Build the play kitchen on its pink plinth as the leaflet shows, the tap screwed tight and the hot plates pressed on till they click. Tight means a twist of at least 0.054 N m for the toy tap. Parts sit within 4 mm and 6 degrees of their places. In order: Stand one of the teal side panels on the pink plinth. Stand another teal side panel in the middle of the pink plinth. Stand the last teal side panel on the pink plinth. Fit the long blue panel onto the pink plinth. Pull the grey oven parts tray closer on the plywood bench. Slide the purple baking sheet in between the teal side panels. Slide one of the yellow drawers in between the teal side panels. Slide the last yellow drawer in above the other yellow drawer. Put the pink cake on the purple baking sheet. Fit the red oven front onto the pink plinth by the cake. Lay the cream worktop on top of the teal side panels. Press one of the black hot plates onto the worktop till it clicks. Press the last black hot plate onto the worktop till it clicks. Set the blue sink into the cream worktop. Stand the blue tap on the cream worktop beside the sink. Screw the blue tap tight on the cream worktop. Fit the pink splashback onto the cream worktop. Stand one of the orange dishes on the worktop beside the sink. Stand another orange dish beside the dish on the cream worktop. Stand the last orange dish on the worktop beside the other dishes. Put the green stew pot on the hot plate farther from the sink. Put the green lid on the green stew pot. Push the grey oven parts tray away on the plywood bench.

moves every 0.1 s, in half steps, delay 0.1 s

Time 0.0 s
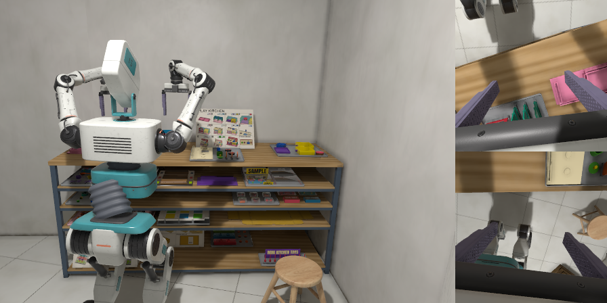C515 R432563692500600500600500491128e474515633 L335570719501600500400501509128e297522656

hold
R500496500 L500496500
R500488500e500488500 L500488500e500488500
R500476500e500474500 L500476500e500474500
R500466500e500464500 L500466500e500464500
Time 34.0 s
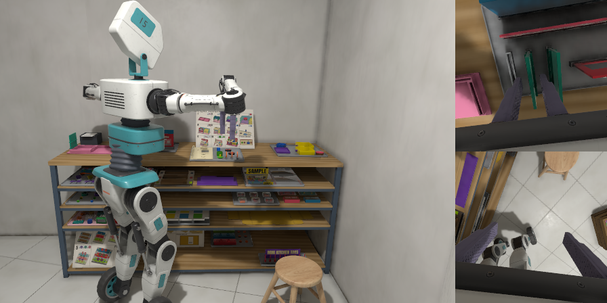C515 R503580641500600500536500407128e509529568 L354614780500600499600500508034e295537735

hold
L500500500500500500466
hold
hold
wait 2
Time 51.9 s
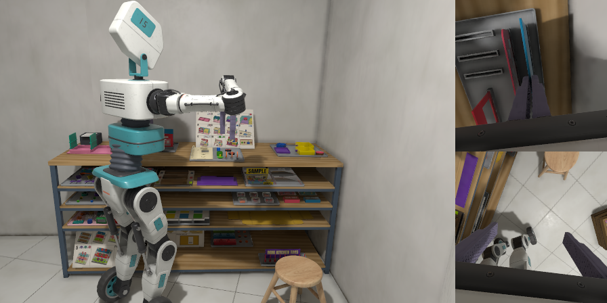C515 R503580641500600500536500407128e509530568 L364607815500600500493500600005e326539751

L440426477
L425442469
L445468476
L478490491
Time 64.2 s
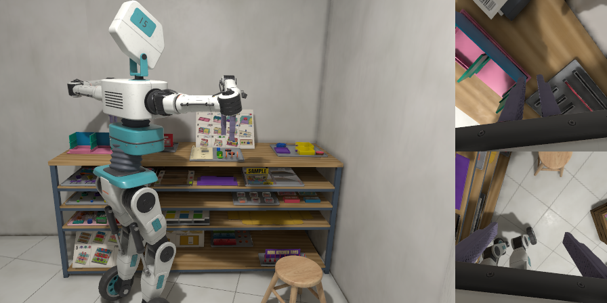C515 R503580632500600500529500404128e505530561 L310592790500600501553499585023e282532718

L501500501 B500500441
B500500435
B500500429
B500500425
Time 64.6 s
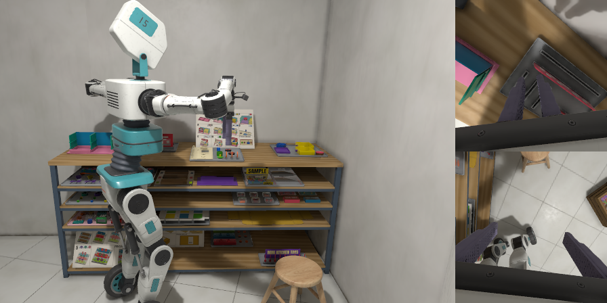C515 R502580609500600500510500401128e491530540 L342592801500600500568500573023e300532735

L501500499 B500500423
B500500423
B500500425
B500500428
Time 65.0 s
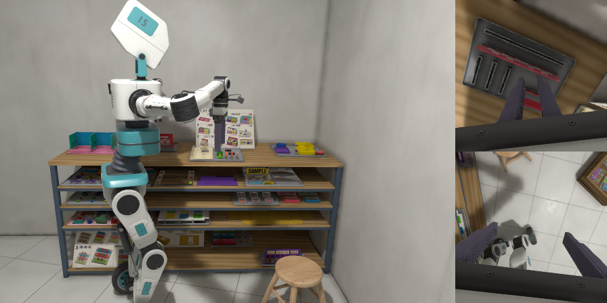C515 R494580581500600500486500401128e467530517 L385592806500600500583500555023e328532752

B500500433
B500500439
L499500501 B500500446
B500500454
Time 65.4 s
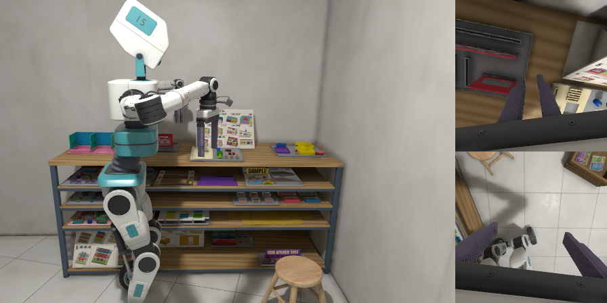C515 R483580560500600500467500406128e442530502 L421592802500600500593500537023e355532761

B500500464
L499500501 B500500475
R501500501 B500500486
L496500502 B502500495
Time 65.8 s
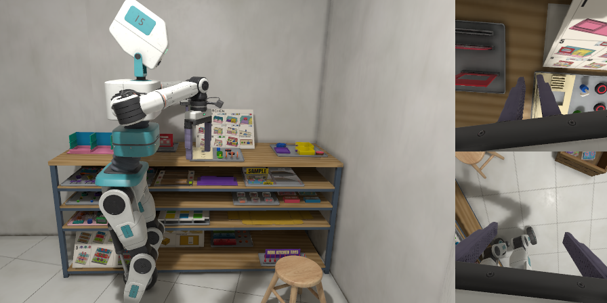C515 R475580551500600500457500410128e427530496 L438592798500600500596500528023e370532763

R501500501 B508500500
B518500501
B529500500
B539500499
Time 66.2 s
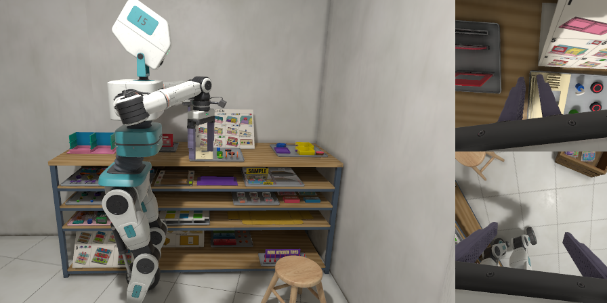C515 R480580551501600500457500410128e431530496 L442592798501600500596499528023e374531763

B547500500
B554500500
B559500500
B563500500
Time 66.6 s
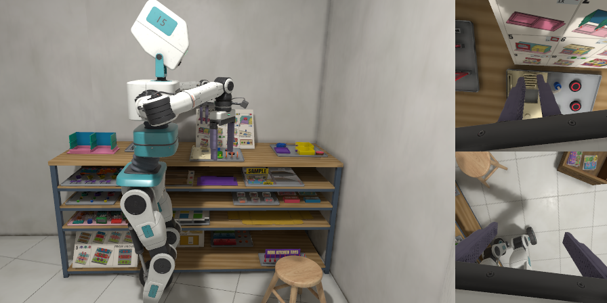C515 R502580552500600500457500410128e451530497 L465592799501600500596499527023e395531765

B565500500
B566500500
B564500500
B560500500
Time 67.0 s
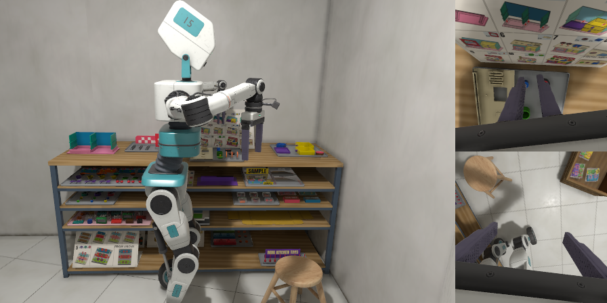C515 R532580554500600500457500410128e479530499 L494592801500600500596499527023e424531766

B555500500
B549500500
B541500500
B532500500
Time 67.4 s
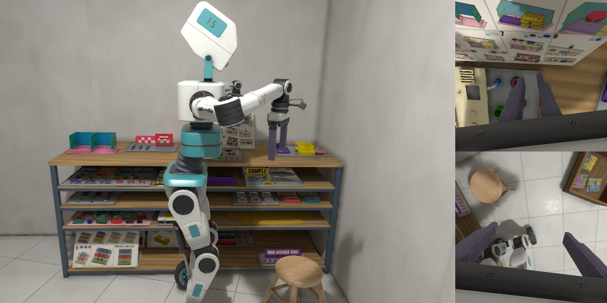C515 R556580555500600500457500410128e504530500 L518592803500600500596500527023e449531768

B522500500
B511500500
B503500495
B499500481
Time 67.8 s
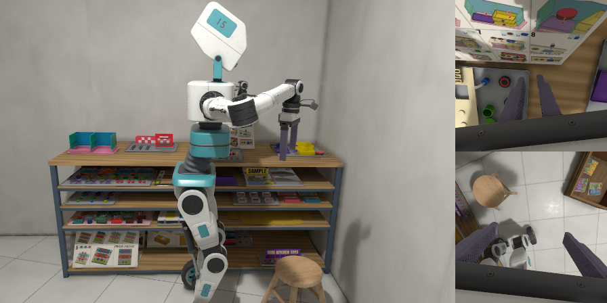C515 R564580556500600500457500410128e515530501 L526592803500600500596500527023e459531768

R499500499 L501498499 B499500466
B500500459
B501500464
B501500480
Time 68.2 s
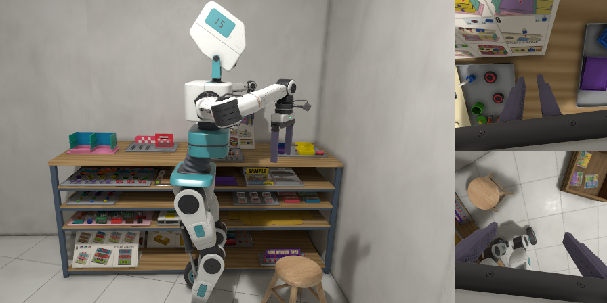C515 R555580547500600500448500415128e503530498 L543592796501600500598499517023e471531769

L497502503
hold
hold
R500500500
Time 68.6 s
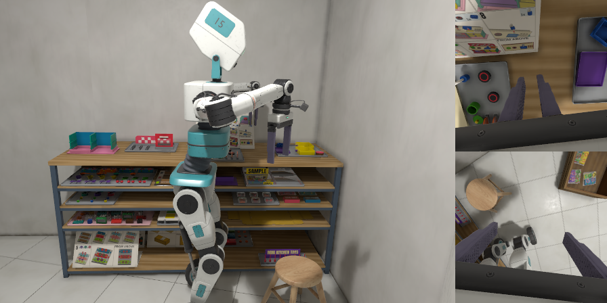C515 R553580545500600500446500416128e498530497 L546592795500600500599500516023e476531769

hold
hold
L508506494500508500500
L521512487500516500500
L533520479500524500500
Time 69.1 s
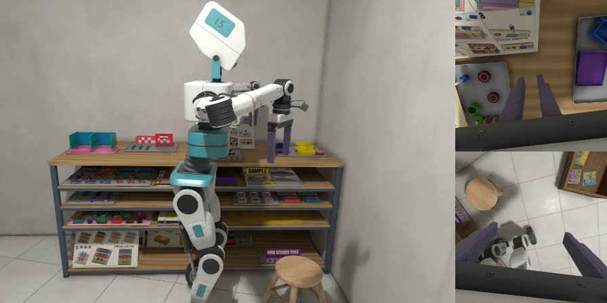C515 R553580545500600500446500416128e498530497 L547593795501600500599499513023e476531769

L540524472500532500500
L543526469500536500500
L546526469500536500500
L546528469500536500500
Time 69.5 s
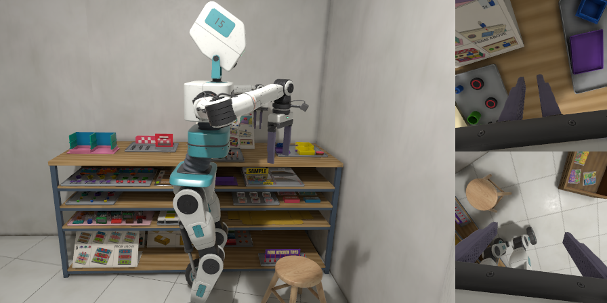C515 R553580545500600500446500416128e498530497 L555598789500600500600500490023e483532770

L546528471500536500500
L546526471500536500500
L546526469500536500500
L544526470500536500500
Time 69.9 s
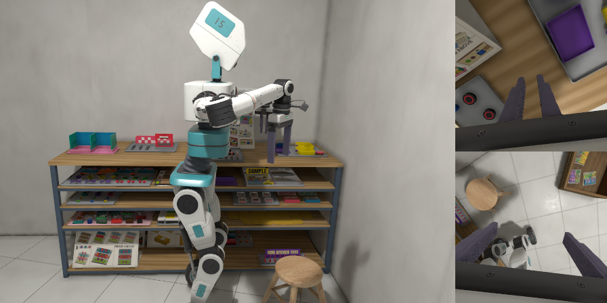C515 R553580545500600500446500416128e498530497 L566604783500600500593500463023e492534770

L544526470501536499500
L546528469501534499500
L546528469500534500500
L544526470500536500500
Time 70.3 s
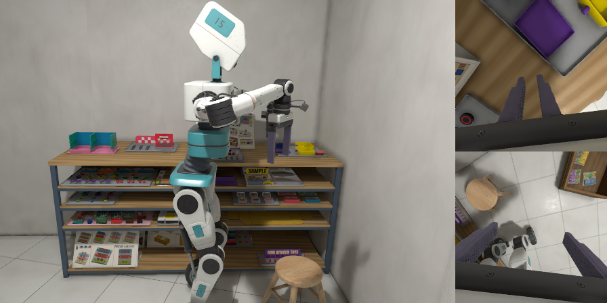C515 R553580545500600500446500416128e498530497 L576610776500600501579500439023e502536769

L544526470499536499500
L544526470499536499500
L544526470500536500500
L547528470501536499500
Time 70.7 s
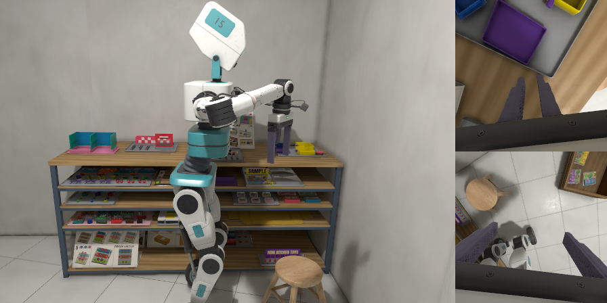C515 R553580545500600500446500416128e498530497 L586616770500600500559500420023e512539766

L546528469501536499500e543508480
L544526470500534500500
L547524470500534500500
L544528470500536500500
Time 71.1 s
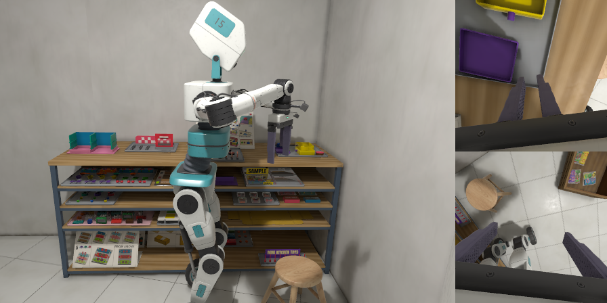C515 R553580545500600500446500416128e498530497 L596622763500600500535500406023e523542762

L543526472501534499500
L535520478501528499500
L523514484500520500500
L512508492
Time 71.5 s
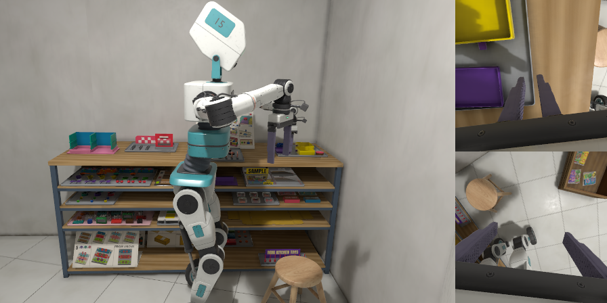C515 R553580545500600500446500416128e498530497 L606627757500600500511500401023e532545755

hold
hold
hold
L496506502
L493512504
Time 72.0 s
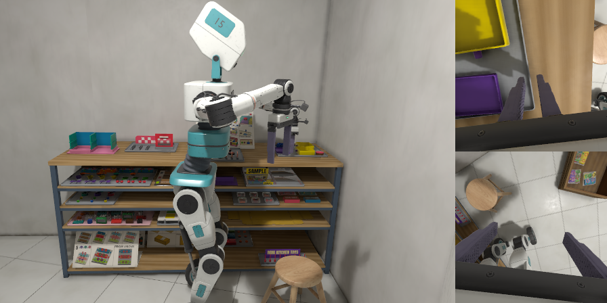C515 R553580545500600500446500416128e498530497 L607628756499600500507500400023e534546754

L492522506
L490530505500500497500
L494526503
L499518501500500500500
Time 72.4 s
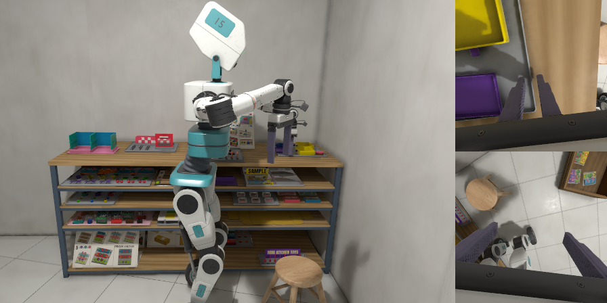C515 R553580545500600500446500416128e498530497 L605633757500600500507500400023e532547755

hold
L500502500
hold
L500500500500500500477
hold
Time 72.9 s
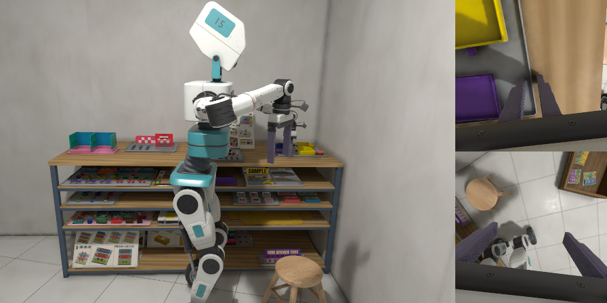C515 R553580545500600500446500416128e498530497 L605635757500600500507500400023e533548755

L500500500
hold
hold
hold
hold
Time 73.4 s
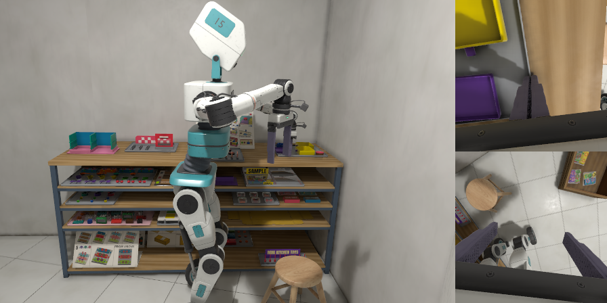C515 R553580545500600500446500416128e498530497 L605635757500600500507500400003e533548754

hold
L496500493
L489500482
L485500469
L482500461
L480500460
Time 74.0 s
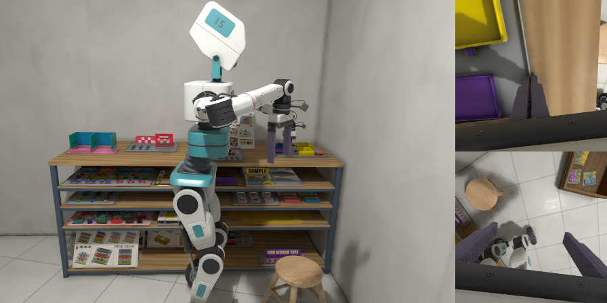C515 R553580545500600500446500416128e498530497 L603635754500600501507501400003e531548756

L479500461
L482500461
L482500461
L480500460
